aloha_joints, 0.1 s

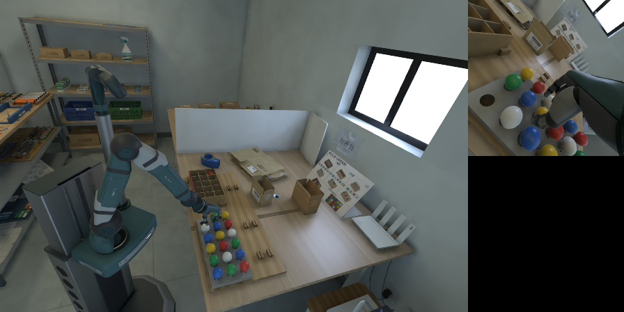R joints -45 13 137 -11 -5, 371 331 881, 10 2 -100, 65 75 8, 31, tips 16 15 124, 15 79 125, 6 44 74. Torso joints 559. Base. Camera 692 -426 1761, -27 82 -51, 93 37 10
[-0.790, 0.222, 2.385, -0.194, -0.084, 0.33, 0.016, 0.015, 0.124, 0.015, 0.079, 0.125, 0.006, 0.044, 0.074, 0.559, 0.000, 0.000, 0.000]

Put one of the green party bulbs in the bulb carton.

[-0.660, 0.194, 2.424, -0.200, -0.099, 0.32, 0.015, 0.014, 0.124, 0.015, 0.079, 0.125, 0.006, 0.044, 0.074, 0.559, 0.000, 0.000, 0.000]
